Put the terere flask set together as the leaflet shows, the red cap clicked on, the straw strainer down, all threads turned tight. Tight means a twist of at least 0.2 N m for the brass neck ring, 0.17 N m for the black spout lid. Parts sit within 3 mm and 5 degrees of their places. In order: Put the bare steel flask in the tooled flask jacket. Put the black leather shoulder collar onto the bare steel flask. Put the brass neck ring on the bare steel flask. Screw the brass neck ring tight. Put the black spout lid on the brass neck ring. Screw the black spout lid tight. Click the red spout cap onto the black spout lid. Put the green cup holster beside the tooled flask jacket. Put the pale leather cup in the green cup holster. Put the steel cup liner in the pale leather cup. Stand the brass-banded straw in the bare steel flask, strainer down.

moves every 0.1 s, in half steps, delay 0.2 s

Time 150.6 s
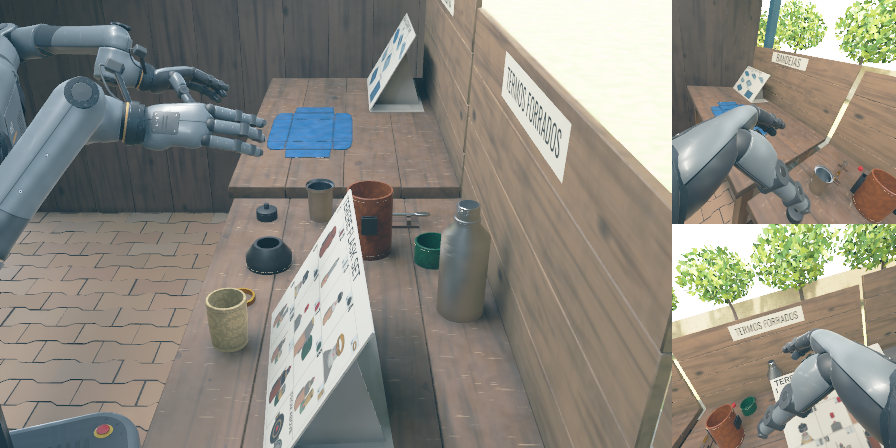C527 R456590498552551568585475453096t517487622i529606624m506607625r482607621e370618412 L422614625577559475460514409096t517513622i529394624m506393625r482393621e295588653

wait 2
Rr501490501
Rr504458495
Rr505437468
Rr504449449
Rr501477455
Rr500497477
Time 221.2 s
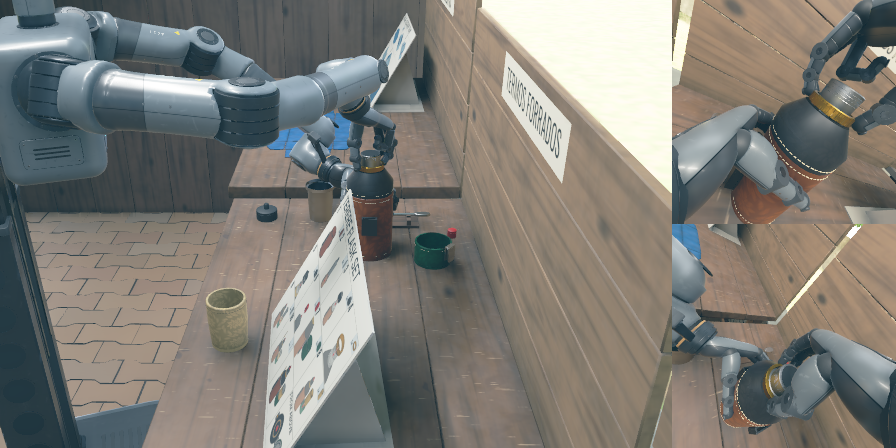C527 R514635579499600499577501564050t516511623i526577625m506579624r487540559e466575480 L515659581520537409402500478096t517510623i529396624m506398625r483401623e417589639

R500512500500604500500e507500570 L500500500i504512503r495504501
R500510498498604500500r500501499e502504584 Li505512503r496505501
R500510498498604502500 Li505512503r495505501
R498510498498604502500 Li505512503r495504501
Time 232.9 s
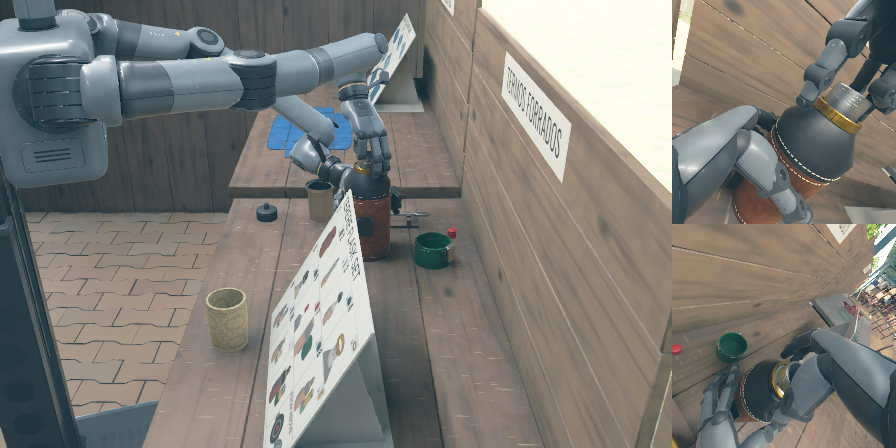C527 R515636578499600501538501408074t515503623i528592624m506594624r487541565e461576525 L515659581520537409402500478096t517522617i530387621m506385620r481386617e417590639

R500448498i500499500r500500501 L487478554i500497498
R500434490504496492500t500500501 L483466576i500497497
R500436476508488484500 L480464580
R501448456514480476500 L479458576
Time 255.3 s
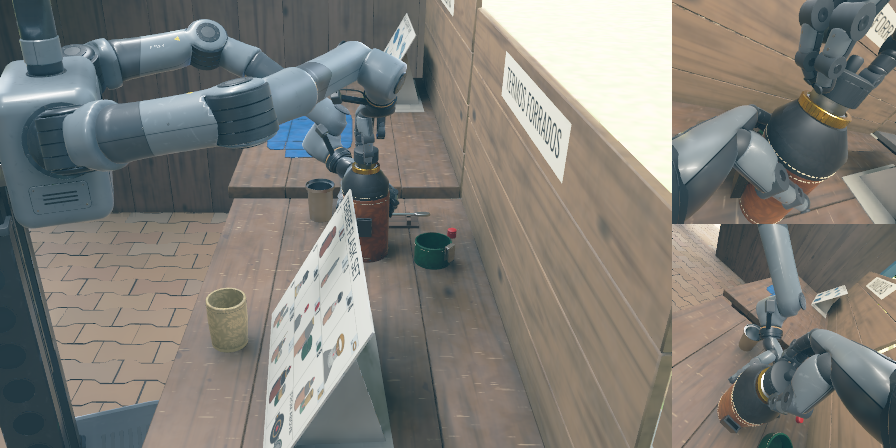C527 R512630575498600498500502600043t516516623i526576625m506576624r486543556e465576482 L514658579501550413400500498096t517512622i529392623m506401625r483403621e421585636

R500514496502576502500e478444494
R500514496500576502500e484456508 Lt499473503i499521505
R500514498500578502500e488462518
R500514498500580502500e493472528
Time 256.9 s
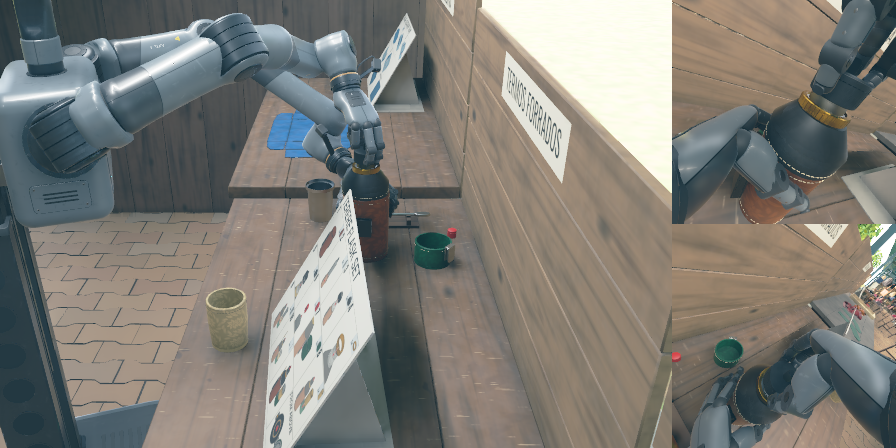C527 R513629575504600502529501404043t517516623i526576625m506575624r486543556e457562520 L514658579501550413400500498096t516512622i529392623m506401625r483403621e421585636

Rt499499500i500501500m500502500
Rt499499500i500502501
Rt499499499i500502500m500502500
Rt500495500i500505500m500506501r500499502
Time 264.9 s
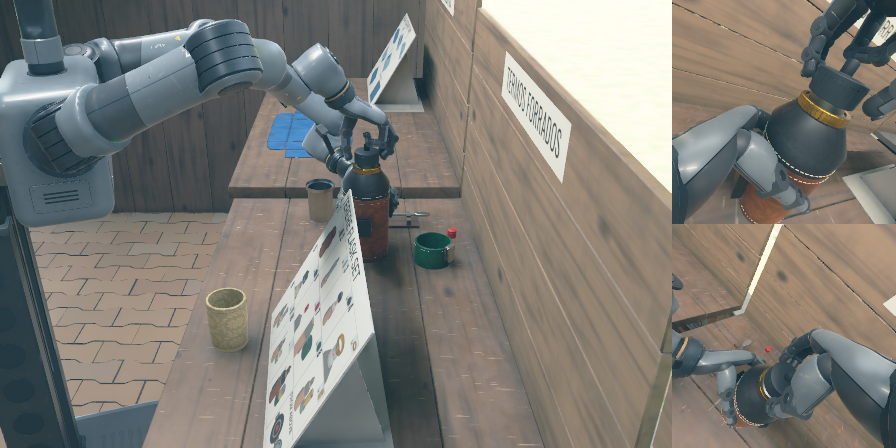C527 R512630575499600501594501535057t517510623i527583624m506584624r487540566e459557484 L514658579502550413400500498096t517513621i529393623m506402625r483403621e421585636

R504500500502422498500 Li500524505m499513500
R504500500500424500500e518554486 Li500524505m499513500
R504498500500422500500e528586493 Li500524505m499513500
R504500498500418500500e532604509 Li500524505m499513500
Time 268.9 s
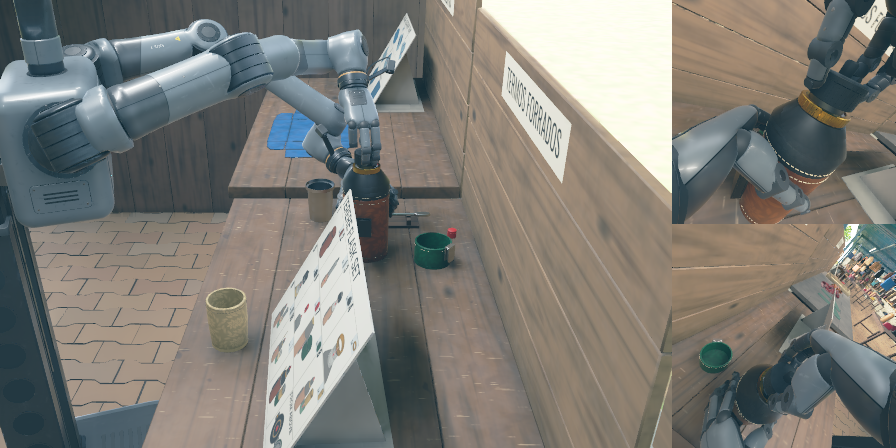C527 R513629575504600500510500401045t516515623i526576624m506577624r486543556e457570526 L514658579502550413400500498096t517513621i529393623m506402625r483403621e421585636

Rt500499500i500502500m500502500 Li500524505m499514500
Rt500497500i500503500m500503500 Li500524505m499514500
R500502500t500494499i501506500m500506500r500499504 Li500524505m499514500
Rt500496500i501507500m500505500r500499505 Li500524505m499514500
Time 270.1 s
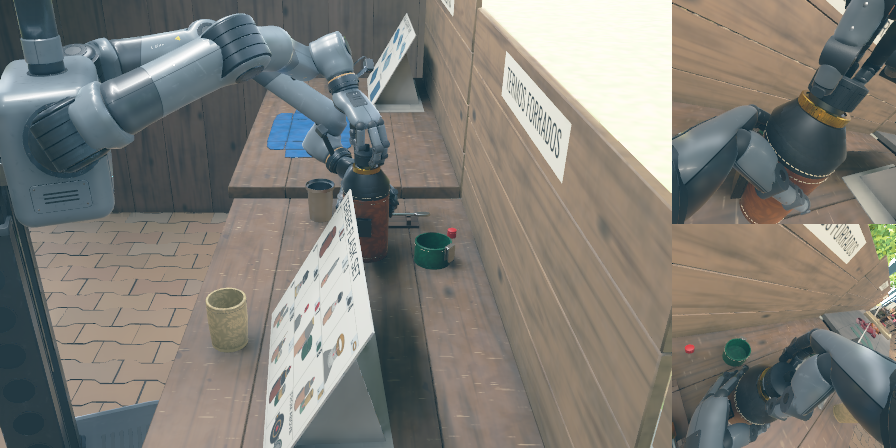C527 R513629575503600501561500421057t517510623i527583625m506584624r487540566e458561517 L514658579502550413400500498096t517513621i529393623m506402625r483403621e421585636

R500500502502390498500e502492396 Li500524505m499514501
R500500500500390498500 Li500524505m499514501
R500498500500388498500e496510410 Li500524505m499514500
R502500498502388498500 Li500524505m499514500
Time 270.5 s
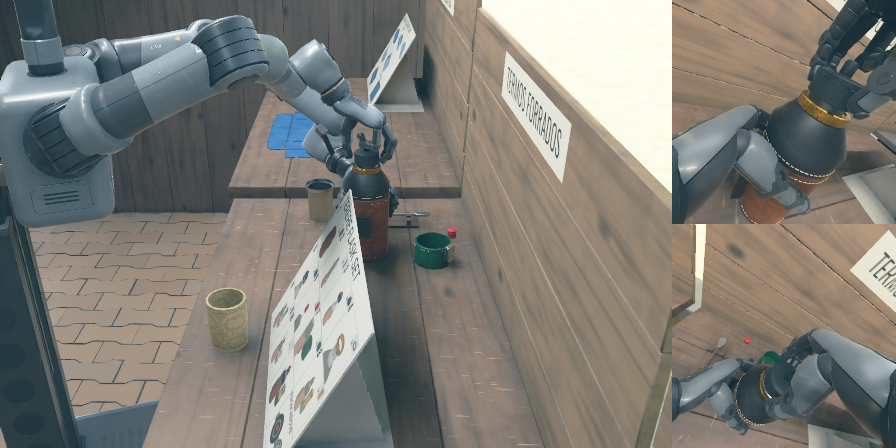C527 R513630576500600502600500492057t517510623i527583624m506584624r487540567e460557494 L514658579502550413400500498096t517513621i529393623m506402626r483403621e421585636

R502500498502398498500 Li500524505m499514500
R504498498502412498500e499514466 Li500524505m499514500
R504498500502422500500 Li500524505m499513500
R504498502502424500500e514546488 Li500524505m499513500
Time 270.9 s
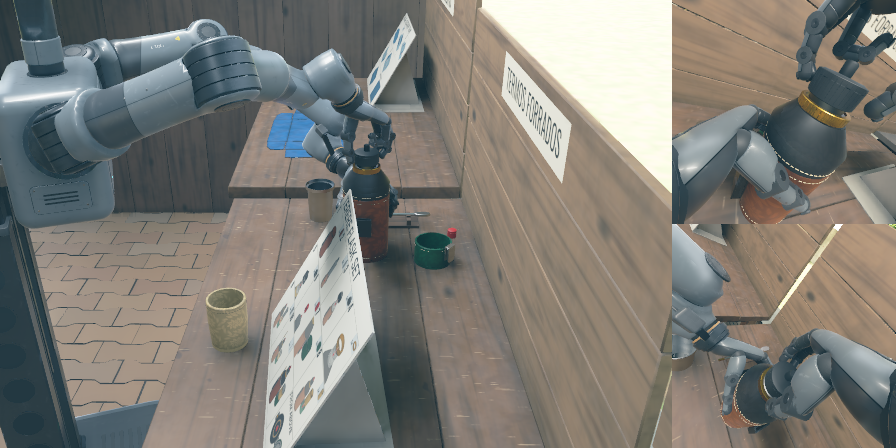C527 R512631575499600500576501565057t517510623i527583624m506584624r487540567e459561478 L514658579502550413400500498096t517513621i529393623m506402626r483403621e421585636

R504498500500422498500e526582492 Li500524505m499513500
R504500496500420498500e530600505 Li500524505m499514500
R504500496500408498500e531598537 Li500524505m499514500
R502502498498402500500t500503500i500498500m500498500 Li500524505m499513500
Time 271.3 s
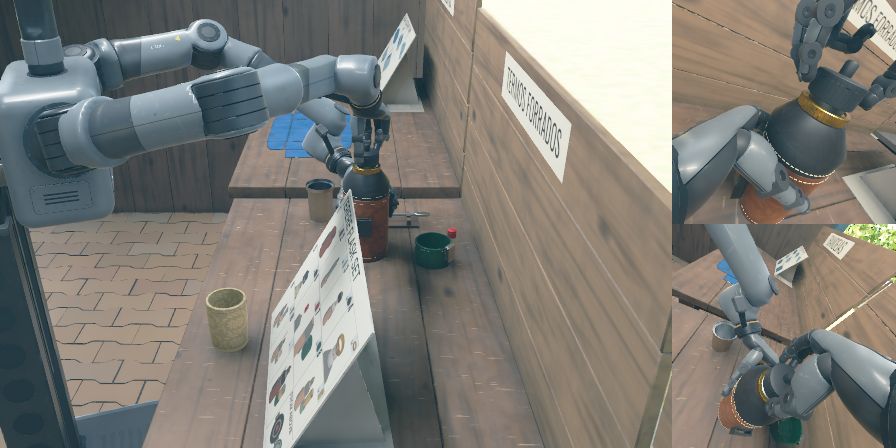C527 R512630576498600499527501596057t517510623i527583624m506584624r487540567e462570475 L514658579502550413400500498096t517513621i529393623m506402626r483403621e421585636

R500502500500432502500t500505500i500495500m500495500 Li500524505m499513500
R498502502500472502500t500505500 Li500524505m499513500
Rt500505500i500495500m500496500 Li500524505m499513500
R500500498500500500500t500499500i500495500m500496500 Li500524505m499513500
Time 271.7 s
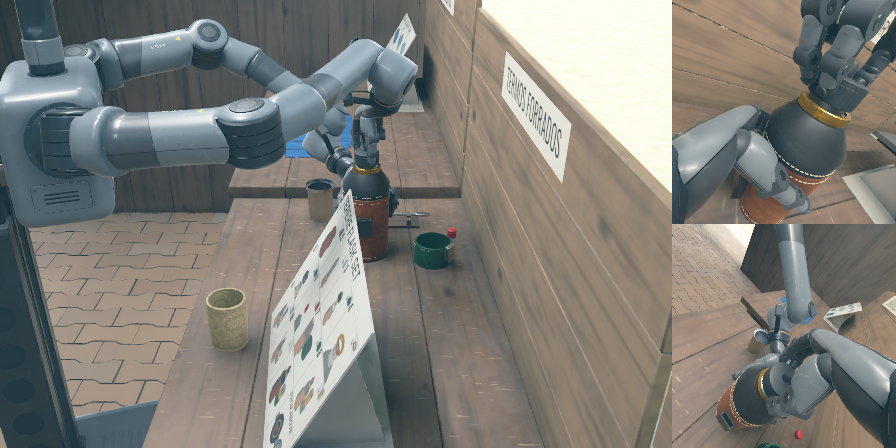C527 R512630575498600499472501596051t517513623i527580624m506580624r487540567e467585484 L514658579502550413400500498096t517513621i529394623m506402626r483403621e421585636

Rm500500501 Li500524505m498513500
Rt501510499m500496499r500500499 Li500524505m498513500
Rt502525496i499492499m500491498r500500497 Li500524505m498513500
Rt503534492i499486498m500485496 Li500524505m498513500
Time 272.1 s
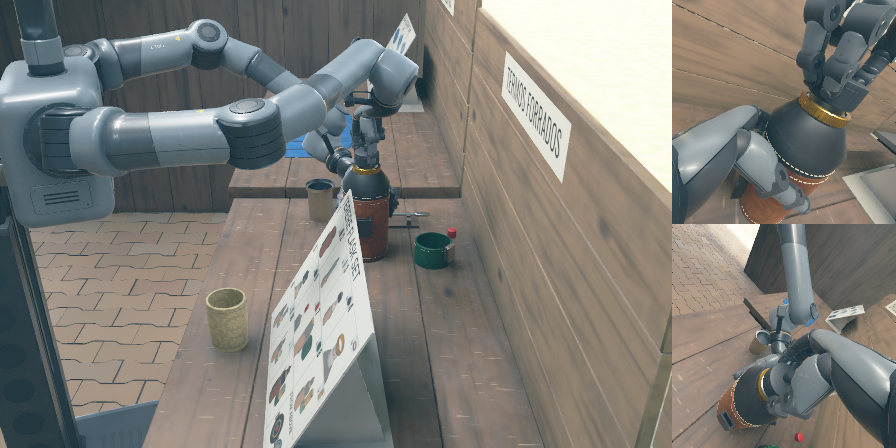C527 R512630575498600499471501596048t517513623i526576625m506578625r487540567e467585485 L514658579502550413400500498096t517513621i529393623m506402626r483403621e421585636

Ri499485497r500500497 Li500524505m498513500
Rt503532491i499482496m500483495r500500497 Li500524505m498513500
Rr500500497 Li500525505m498513500
Rr500500497 Li500525505m498513500
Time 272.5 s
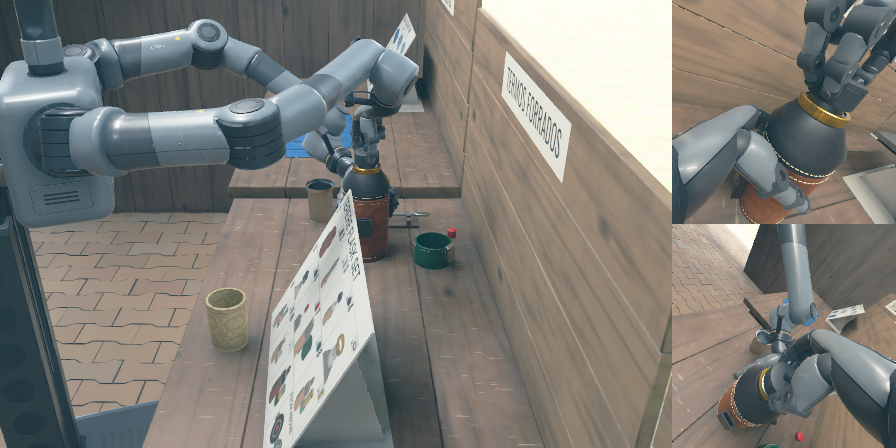C527 R512630575498600499471501596043t517517623i526576625m506577624r487540563e467585485 L514658579502550413400500498096t517513621i529393623m506402626r483403621e421585636

R500500500500504500500 Li500525505m498513500
R502504500500540500500r500501497 Li500524505m498513500
R502510500500582502500e487468440 Li500524505m498513500
R500512500500596502500e479452440 Li500525505m498513500
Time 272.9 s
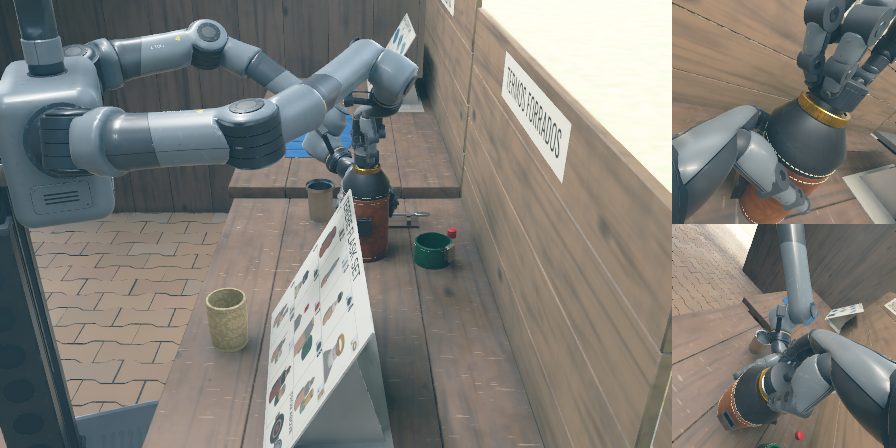C527 R512631575498600498476501597043t517517623i526576625m506577624r487540560e467585485 L514658579502550413400500498096t517513621i529394623m506402626r483403621e421585636

R500512500500590502500t503533491r500501499 Li500525505m498513500
R502512500500586502500 Li500525505m498513500
R502512500502586502500e490468492 Li500525505m498513500
R500512498502586502500e496474508 Li500525505m498513500
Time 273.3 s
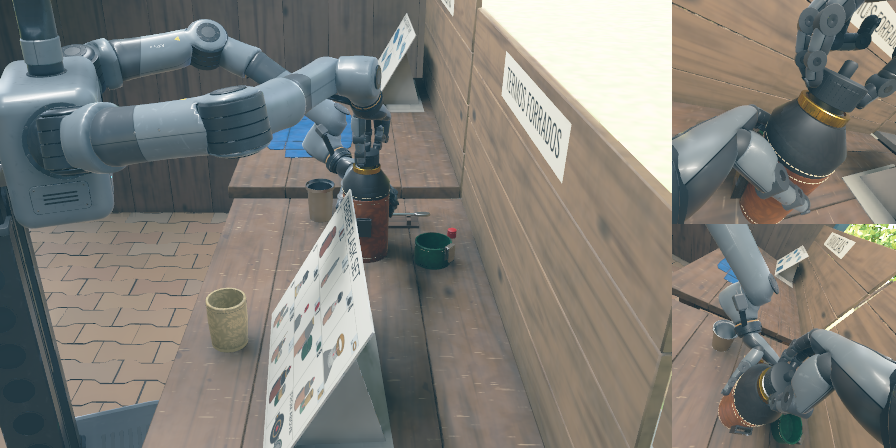C527 R512631575498600499542501591043t516517623i526576624m506577624r487542557e463577474 L514658579502550413400500498096t517513621i529394623m506402626r483403621e421585636

R502514498500594504500e504486526 Li500525505m498513500
R502516500500604504500e511494548 Li500525505m498513500
R502520498500610502500e515496568 Li500525505m498513500
R502522498498612502500e514500586 Lt499477503i500525505m498513500
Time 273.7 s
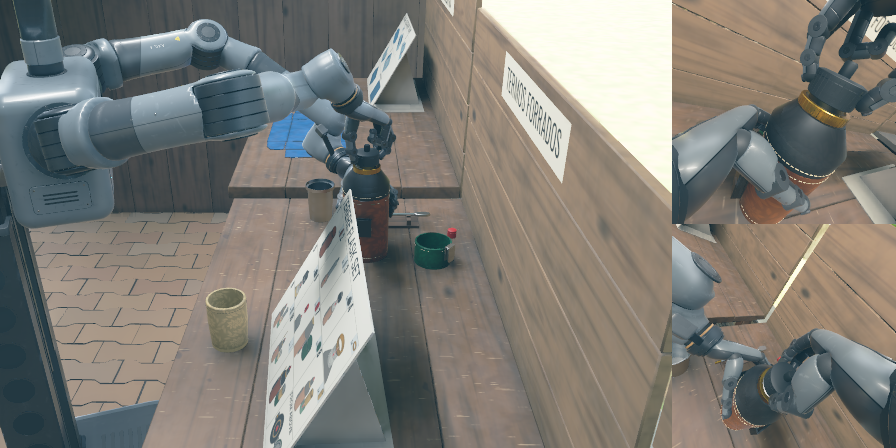C527 R513631576498600502589500545043t516517623i526576624m506577624r487542557e462571475 L514658579502550413400500498096t517513621i529394623m506402626r483403621e421585636

R502526498498614504500e512506600 Li500525505m498513500
R502528498498614506500e506514606 Li500525505m498513500
R500530498498614506500e500522608 Li500525505m498514500
R500534496498614506500e494530608 Li500525505m498513500
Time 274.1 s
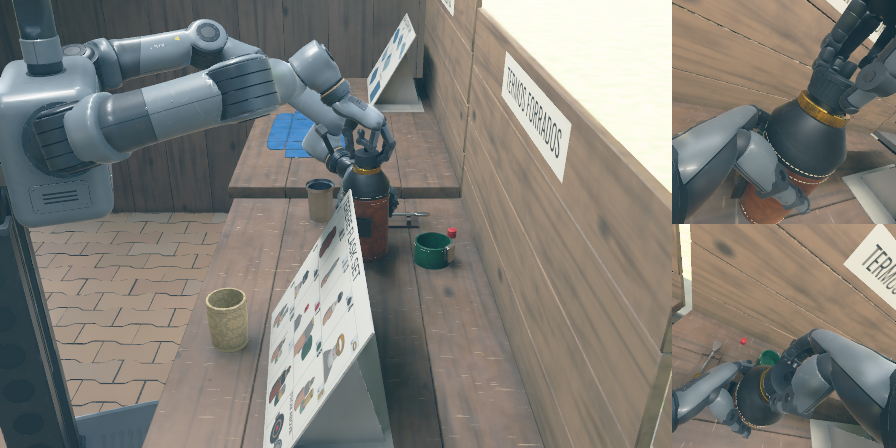C527 R513630576502600504593500464043t514517623i526575624m506577624r487542557e465570492 L514658579502550413400500498096t516513621i529393623m506402626r483403621e421585636

R498536496498612506500e480512614 Li500525505m498513500
R496536498498612508500e462500621 Li500525505m498513500
R496532502498586506500e462506595 Li500525505m498513500
R496530504500540504500e483510546 Li500525505m498514500
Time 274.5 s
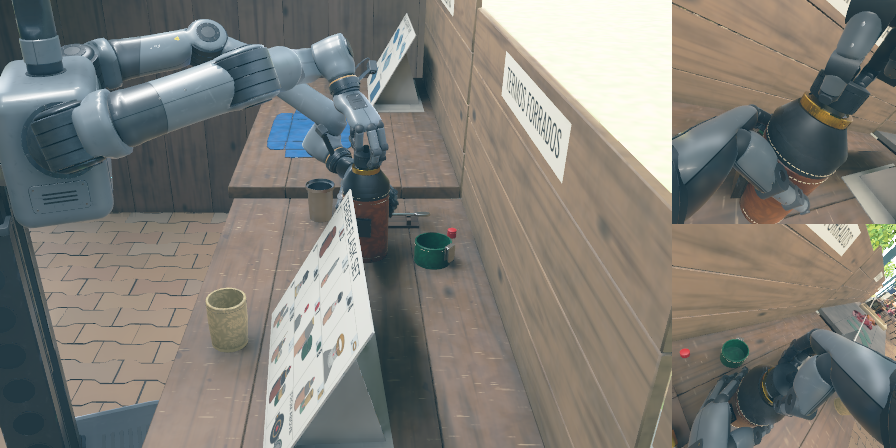C527 R513630575505600502528500404042t509516622i526574624m506577623r487542557e460571520 L514658579501550413400500499096t516513621i529393623m506402626r483403621e422585636

Li500525505m498514500
Li500525505m498513500
R498530502500504504500 Li500525505m498513500
R498522504 Li500525505m498514500
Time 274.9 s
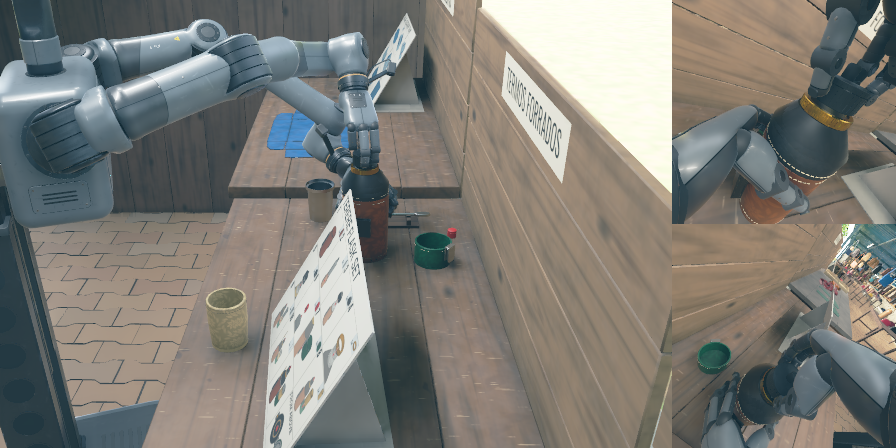C527 R513630575505600501511500401042t508517622i526574624m506577623r487542557e458570526 L514658579501550413400500499096t516513621i529394623m506402626r483403621e422585635

R498512504t510531493i499486498m500485497r500501499e494496508 Lt500478503i500524505m498513500
R498508502t505515498i499493499m500492499e492488508 Lt500490502i501511503m499506500
R498508502t499500500i500499500m500499500r500499500 Lt499500500i500499500m500499500
Rt499499500i500501500m500501500r500499501 Lt500501500r500499500
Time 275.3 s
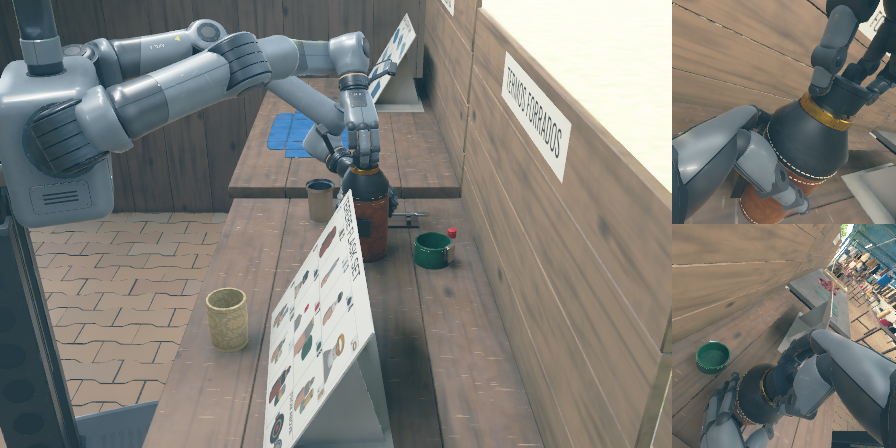C527 R513630575504600500510500401043t509517622i526574624m506578624r486543556e457569527 L514658579501550413400500499096t516513621i529393623m506402626r483403621e421585636

Rt500499500i500501500 Lt500501500i500499500m500499501r500498500
Rt501499500i500502500m500502500 Lt499500500i500498499m500498500r500497500
Rt500497500i500502500m500503500 Lt500499500i500496498m500497500r500496500
Rt504490500i501509500m500510500r500499504 Lt500504498i501492495m500490497r499487497
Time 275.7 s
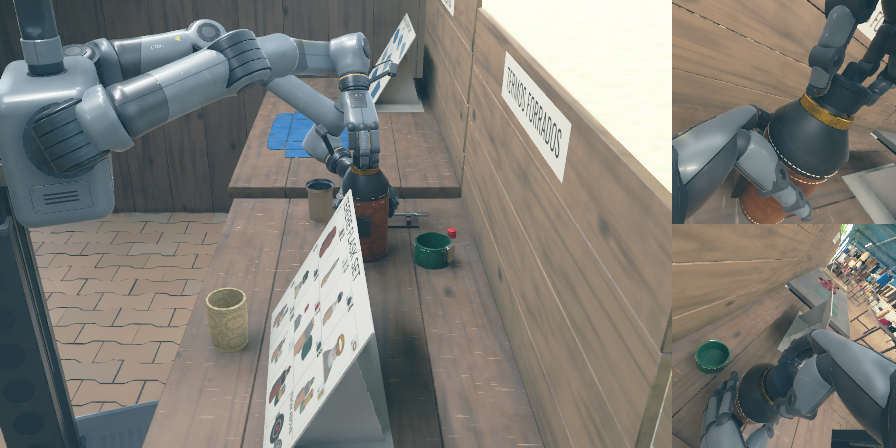C527 R513631575504600501510500400047t508514622i526576624m506580624r487542557e457569527 L514658579501550413400500499096t517518620i529392623m506400626r483402621e421585636

Rt506492501i501512501m500510501r500499505 Lt500506496i501491494m500487495r499485495
Rt506495501m500506501r500498506 Lt500505496i501495497
Rt504499500i500502500m500500501r500499505 Lt500503497i500500499
Rt503500500m500497500r500500504 Lt500502498i500503502m500498499
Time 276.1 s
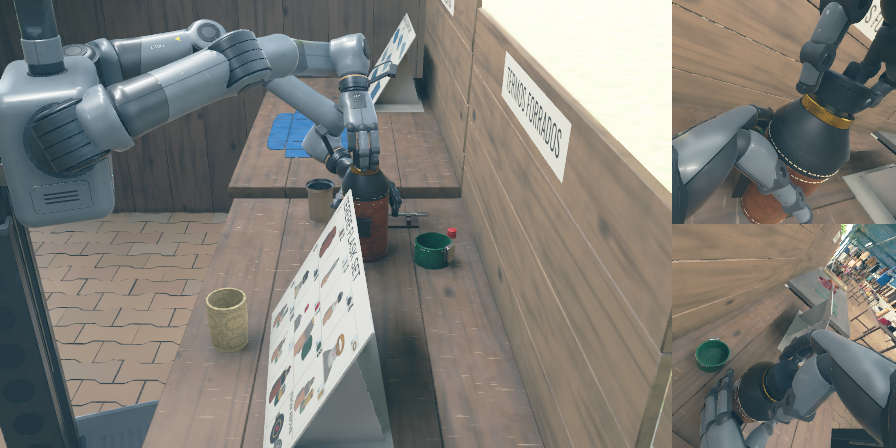C527 R513631575503600501510501400067t514506623i527589625m506590625r487540562e457569527 L514658579502550413400500498096t516526615i530383617m506387622r481387617e421585636

Lt500502498m500499499
Lt500502498
Lt500503498
R500500500 Lt500503498
Lt500503498
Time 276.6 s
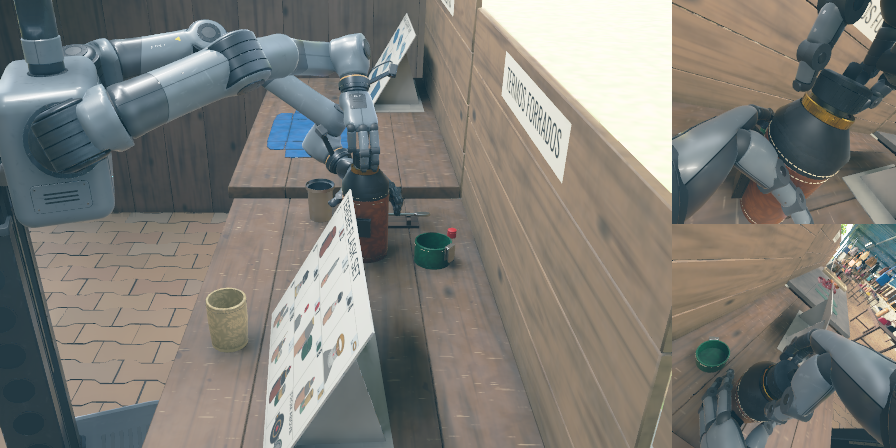C527 R513631575503600501510501400065t516506623i527587625m506587625r487540566e457569527 L514658579502550413400501498096t516529612i530386619m506385620r481385616e421585636

Lt500503498
Lt500503498
Lt500497503
Lt501491507
Lt501490507
Lt501493504
Lt500496501
hold
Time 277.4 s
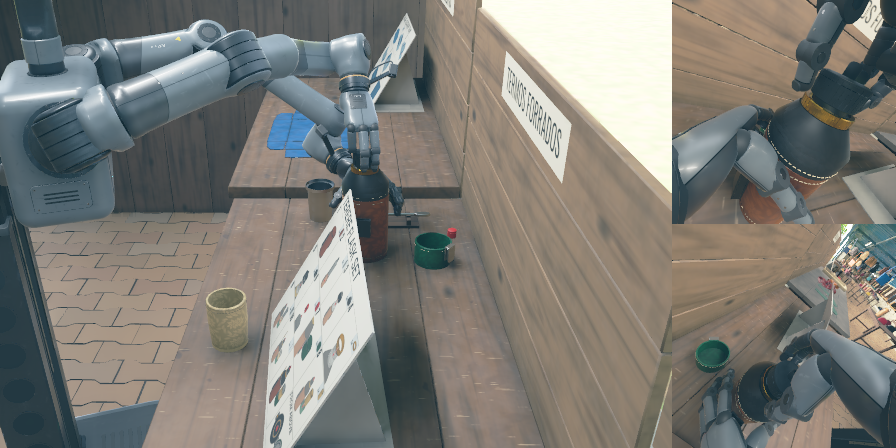C527 R513631575503600501509501400065t516506623i527587625m506587625r487540566e457569527 L514658579502550413400501498096t517524616i530386619m506385620r481385616e421585636

R500480500e492486504 L500490518
R498450500e482466508 L499472548
R496428498e474450510 L497460568
R498420492500498500500e472448509 L495458572
R506416476e476450496 L493444570
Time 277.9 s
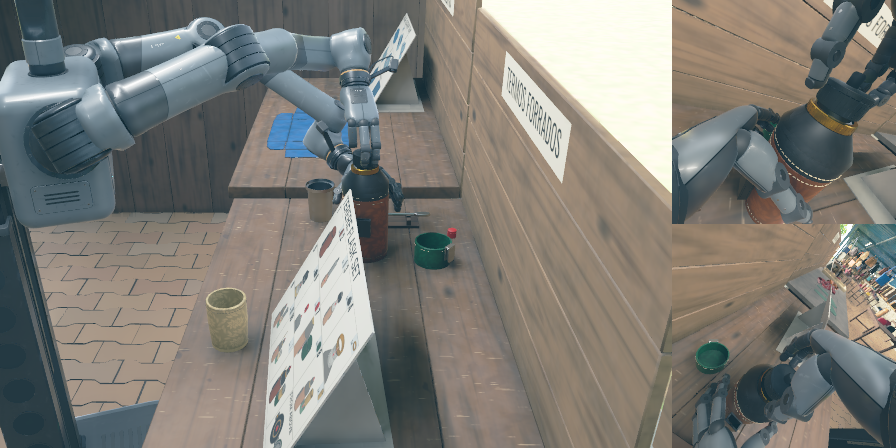C527 R513626575503600501509501400065t516506623i527587625m506587625r487540566e455566528 L514656583502550413400500498096t517521617i530386619m506385620r481385616e420583638

R515414456e488454476 L489422566
R523426430e499454450 L485406560
R530448409 L481400558
R523472422 L479396558
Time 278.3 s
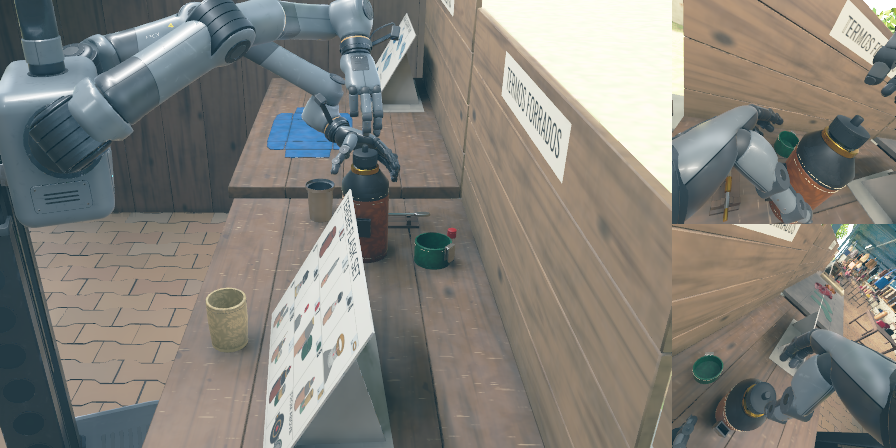C527 R514608570503600501510501401065t516506623i527587625m506587625r487540566e450555527 L512643599502549413400501498096t517521617i530386619m506385620r481385616e414574643

R513490464 L481396560
Rt500501500 L485424546
L494468524
L500496506
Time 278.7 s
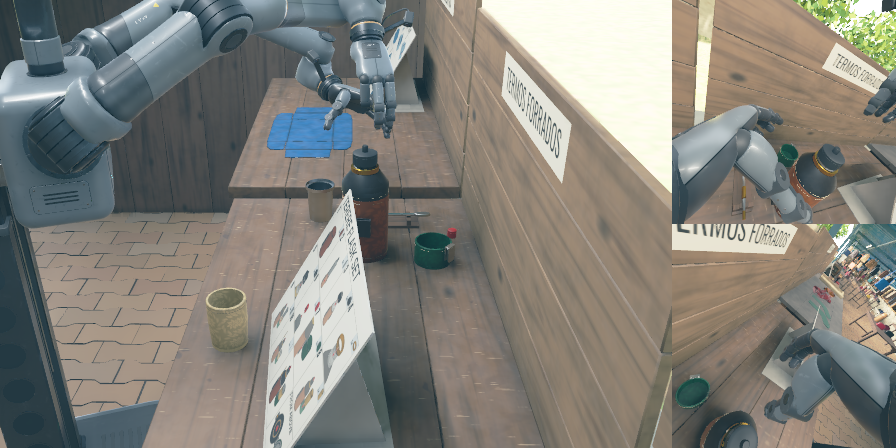C527 R519601556503600501510501400065t516506623i527587625m506587625r487541566e451549516 L508618612503550413400501498096t517521617i530386619m506385620r481385616e404559646

L502500498
hold
R498500498500500498500
B500500499
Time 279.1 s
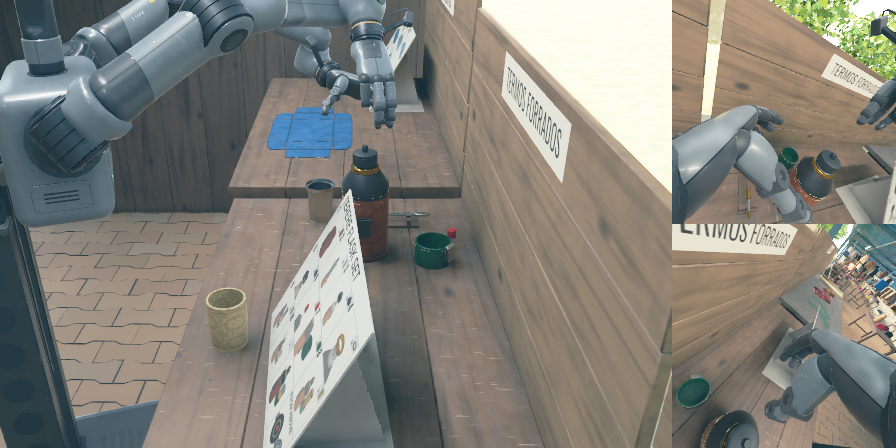C527 R519601556503600501510501400064t516506623i527587625m506587625r487541566e451549516 L507617614502549413400500498096t517521617i530386619m506385620r481385616e404559646

B502500491
B506500477
L504502496 B510500460
R506502494 B513499446
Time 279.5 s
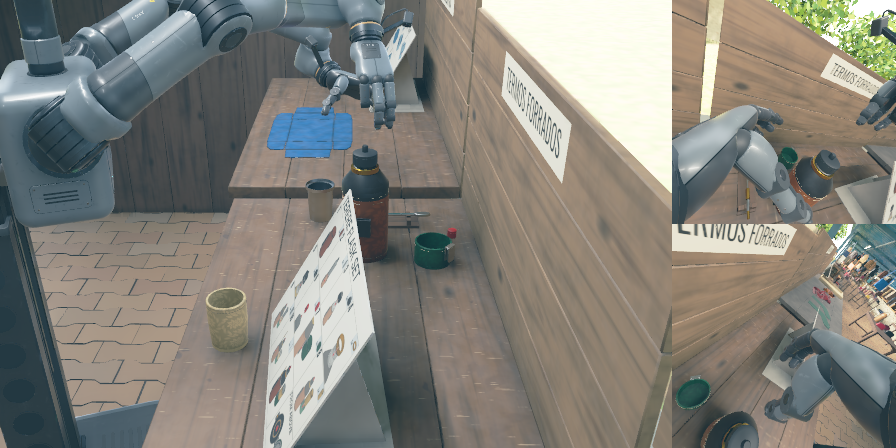C527 R519601555504600501509500400064t516507623i527587625m506587625r487541566e451548515 L507616613501549413400501499096t517521617i530386619m506385620r481385616e405559646

R506502492 L506502492 B516499436
B518499430
R498500498 B518499427
B518499427
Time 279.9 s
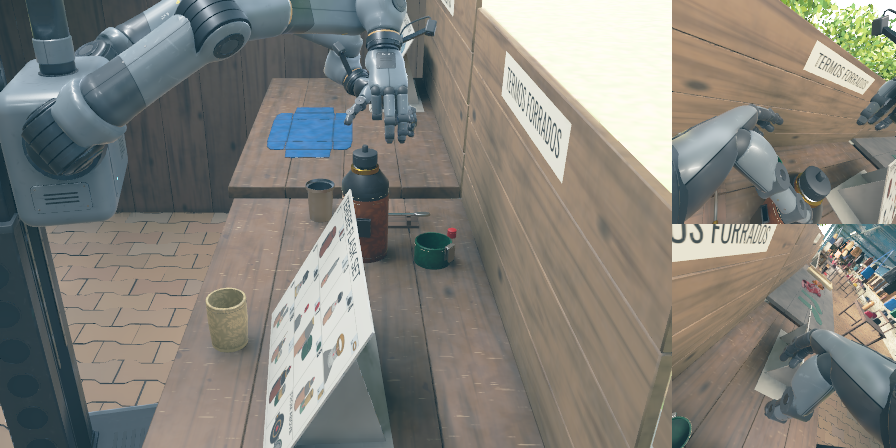C527 R525601532504600500495500400064t516507623i527587625m506587625r487541566e452548502 L522617591489549414401501513096t517521617i530386619m506385620r481385616e425559639

B517499431
B515499438
B513499449
B510499463
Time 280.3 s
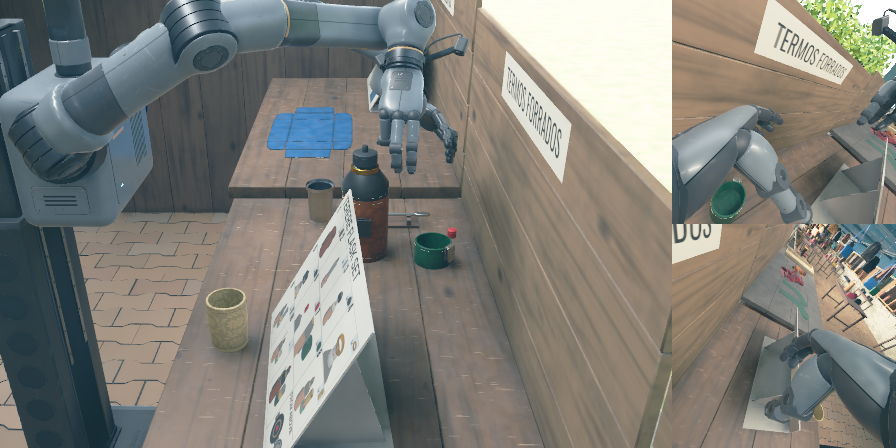C527 R527601498504600500474501404064t516507623i527587625m506587625r487541566e450548484 L537617556471549418406500534096t517521617i530386619m506385620r481385616e452559624

R498498504 L498498506 B506500478
R498498506
R498498508 L498498508
hold
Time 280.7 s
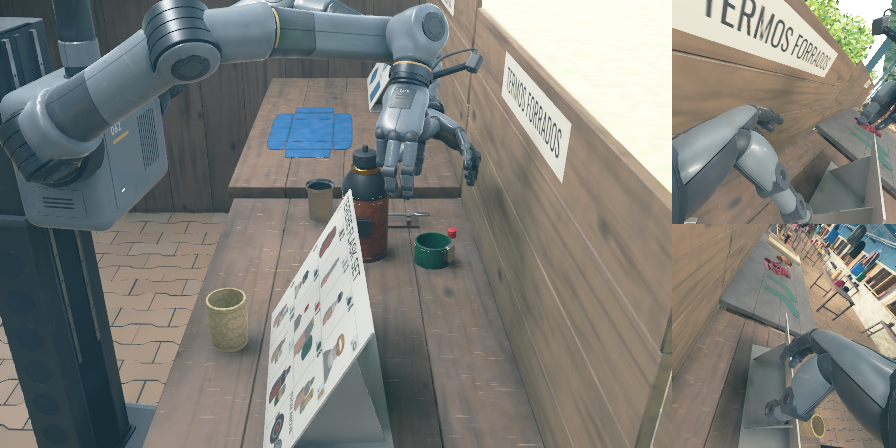C527 R526601478504600500462501408064t516507623i527587625m506587625r487541566e446548475 L542617535461550423411500546096t517521617i530386619m506385620r481385616e466559612

hold
L500500498
hold
hold
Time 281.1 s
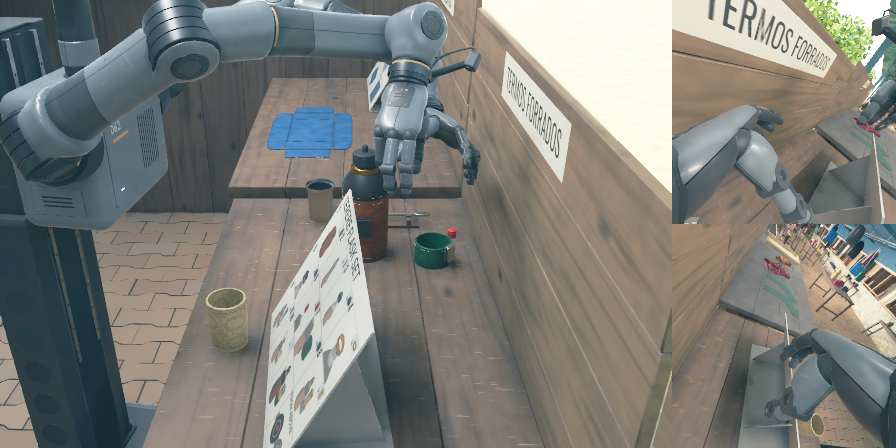C527 R525601480504600499462501407064t516507623i527587625m506587625r487541566e447548475 L542617536461549422411501545096t517521617i530386619m506385620r481385616e466559613

hold
hold
Lt500499501i500502501m500501500r500504502
Lt500496503i500504503m500503502r503527503
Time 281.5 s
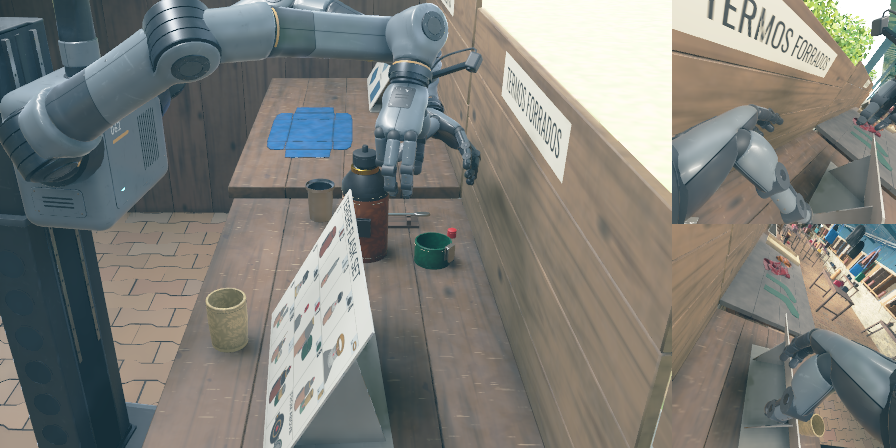C527 R525601480504600499462501407064t516507623i527587625m506587625r487541566e447548475 L542617536461549422411501545096t517521617i530386619m506385620r481385616e466559613

Lt500492504i499506503m500506503r505563486
Li499507503m500507504r505566460
Lt500495502r503542454
Lr501514469
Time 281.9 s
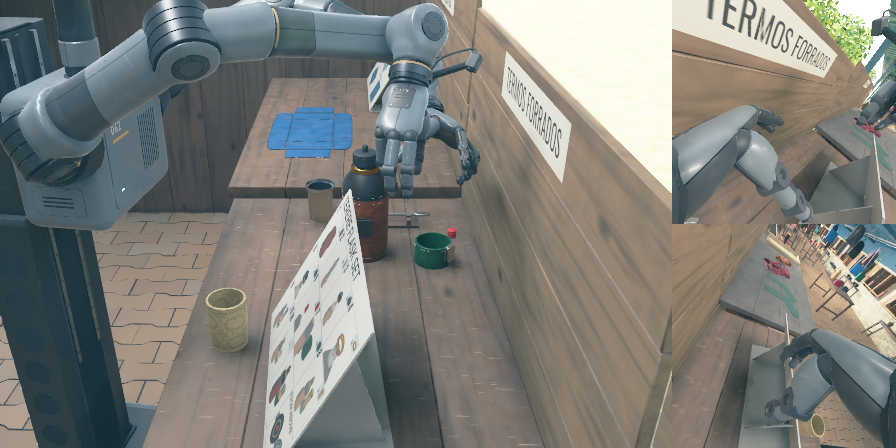C527 R526601479504600499462501407064t516507623i527587625m506587625r487541566e447548475 L542617536461549422411501545096t517516620i529391622m506389622r486434612e466559613

hold
Lr500501494
Lr500500495
Lr500499496
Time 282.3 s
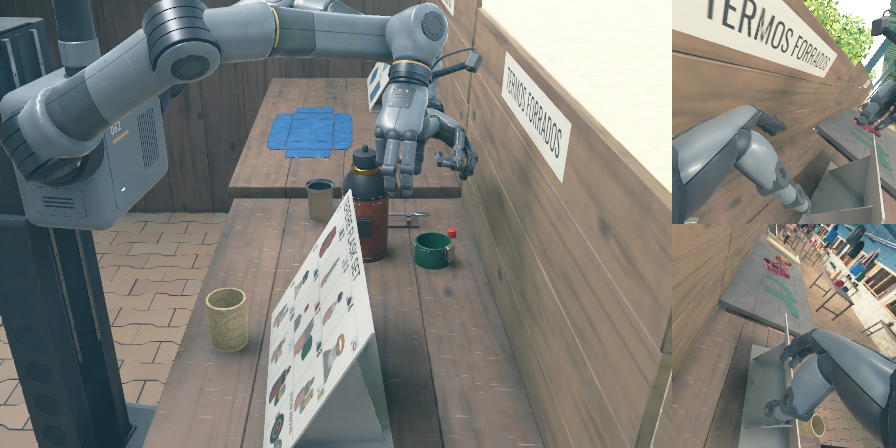C527 R525601479504600499462501407064t516507623i527587625m506587625r487541566e447548475 L542617536461549422411501545096t517513622i529398625m506393624r487461572e466559613

hold
hold
hold
hold
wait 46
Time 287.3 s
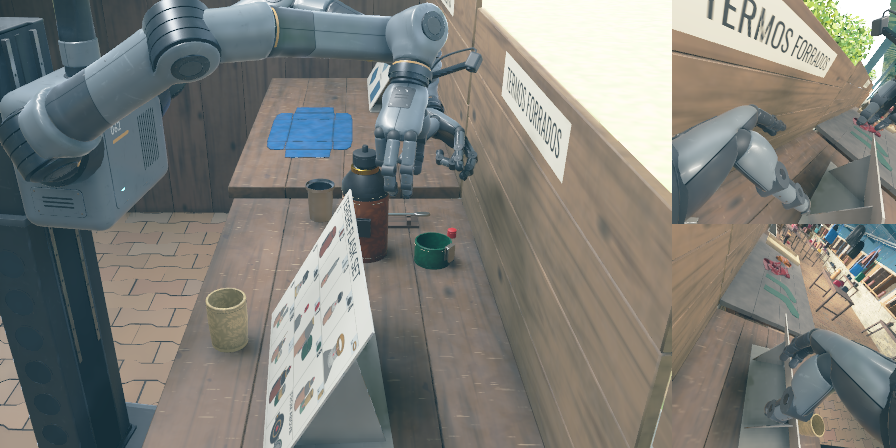C527 R525601479504600499462501407064t516507623i527587625m506587625r487541566e447548475 L542617536461549422411501545096t517513622i529397625m506393624r487460567e466559613

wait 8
L498498506500496498500t500498501i500499500m500501500
L485484542502478484500t500487502i500504500m500507500
L473474577507456470500t500482502i499510500m500512500
L468480585511446472500i499512500m500512500
R496496506 L477494574514444484500t500490499i499511499m500512500
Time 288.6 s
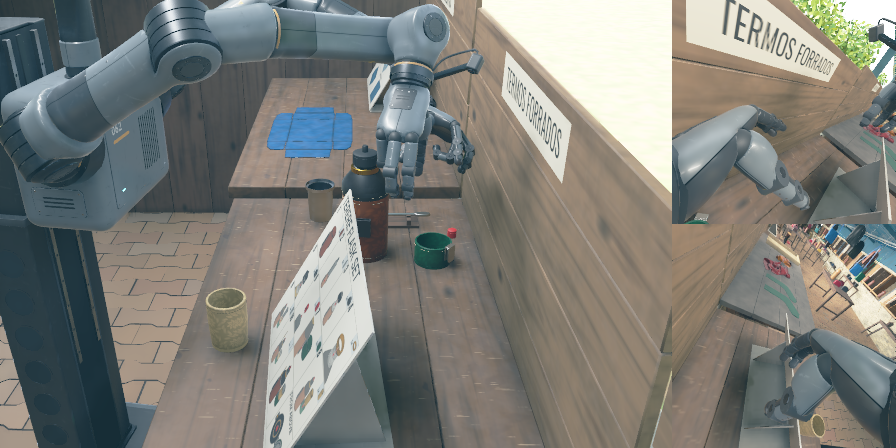C527 R526602479503600499462501408064t516507623i527587625m506587625r487541566e447548475 L541615541474553419406507535090t517505624i528400625m506397624r487460567e462556618

R500500500 L495512554516444496500t500490500i499511500m500512500
R504504494 L509526540518444504500t500486500i499512500m500512500
L515536534520442512500t500493500i499513500m500512500e495464470
L517538532522440516500t500497500i500505500m500512500e511474462
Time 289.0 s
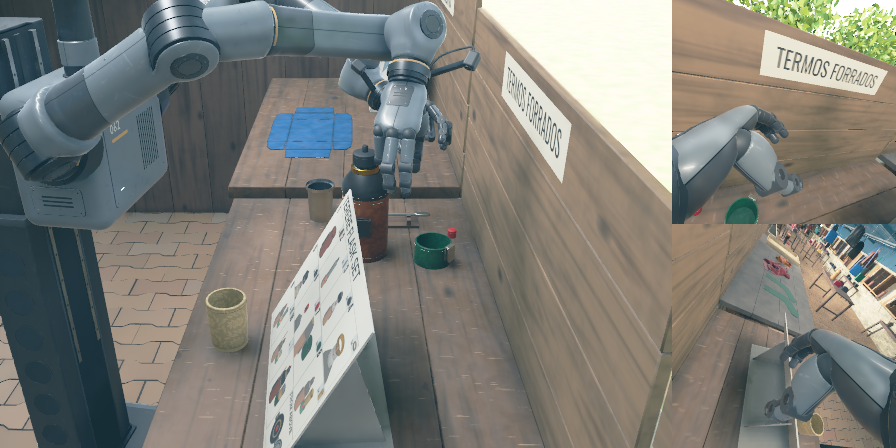C527 R525601480504600499462501407064t516507623i527587625m506587625r487541566e447549475 L539615557514562423401515494059t517489624i527416625m506413624r487460567e446549634

L519540530522440518500t500498500i500505500m500505500e527494467
L523544528522440520500m500504500e539512469
L525546526520438520500t500497500e551526465
L528548525520438520500t500497500i500502500m500502500e559536459
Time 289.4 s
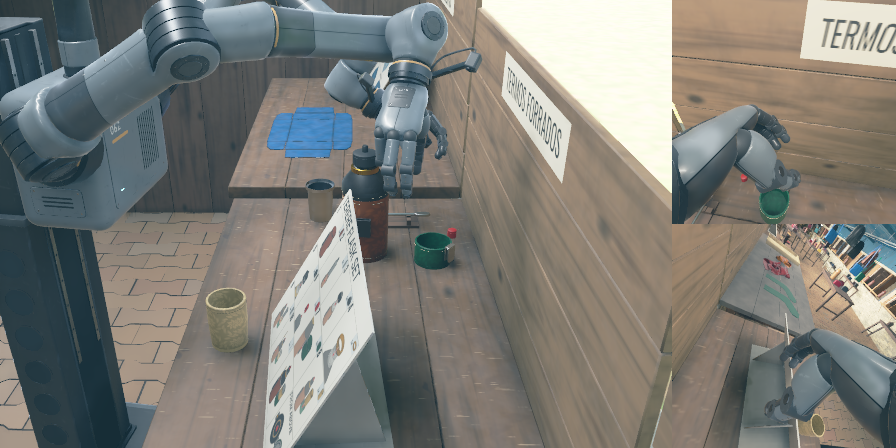C527 R525601479504600499462501407064t516507623i527587625m506587625r487541566e447548475 L543624565536575444412507453042t517483624i526425625m506425624r487460567e447545628

L528546523520440520500t501488498i499507499m500506499r500500498e563536445
L528548525520442520500t500497500i500501500m500501500r500500499e561534429
L527550527518444518500t500501500i500498500m500499500r500500501
L527554529516450518500r500500501
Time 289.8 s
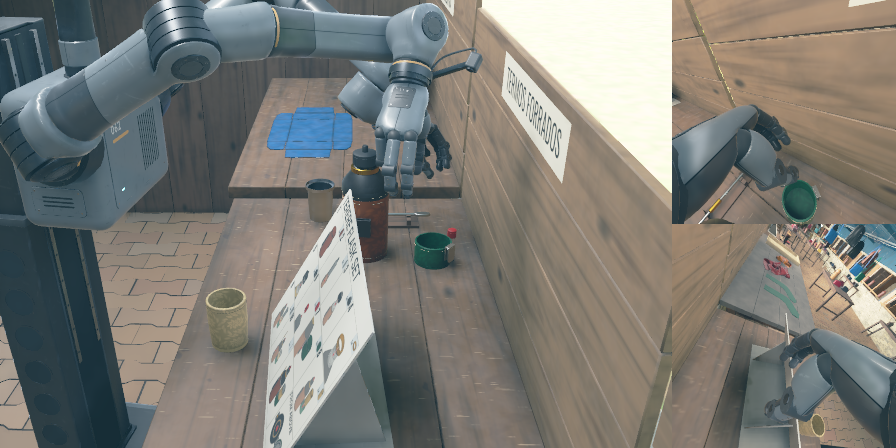C527 R526601479504600499462501407064t516507623i527587625m506587625r487540566e447548475 L549634572541587474440505420029t517476623i526431624m506429624r487460566e458551620

L527560535514458518500
L527566541510466518500
L527576549502478516500
L527586557496492514500
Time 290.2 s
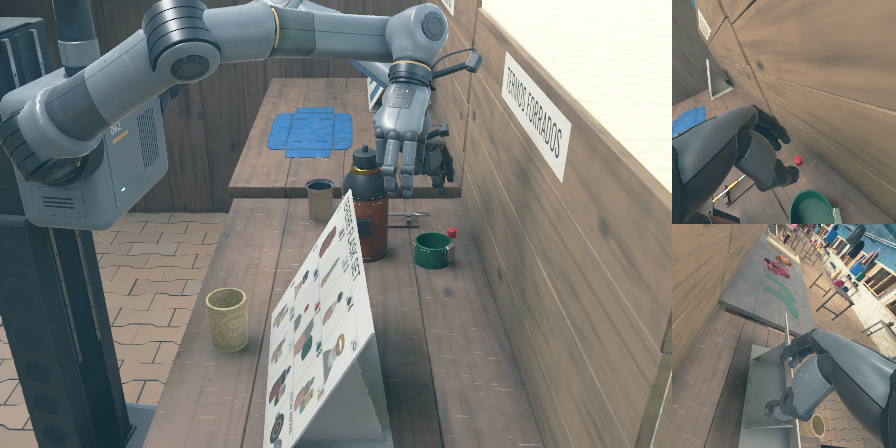C527 R526601479504600499462501407064t516507623i527587625m506587625r487541566e447548475 L555647580533594498471508405035t517479624i526427625m506427624r487460567e469561605

L529594567492502512500
L527590565490508510500
L515556542492508506500
L506518514
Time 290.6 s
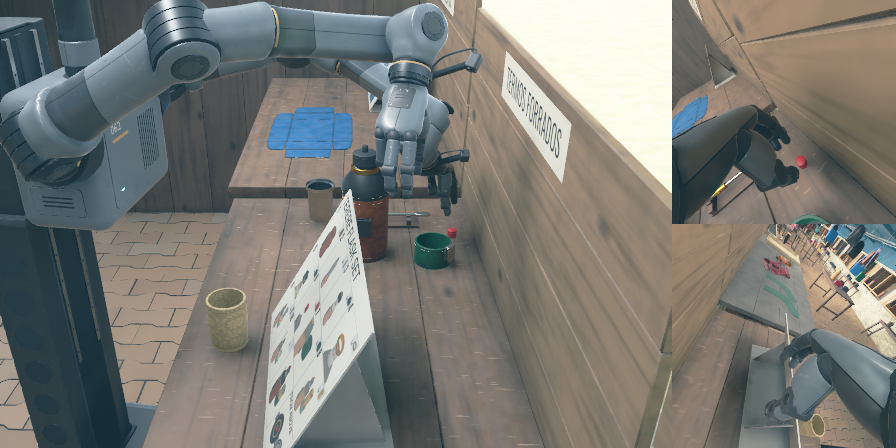C527 R526601479504600499462501407064t516507623i527587625m506587625r487541566e447548475 L561666592523597497475502403036t517479624i526427625m506427624r487460567e474576604

hold
hold
hold
hold
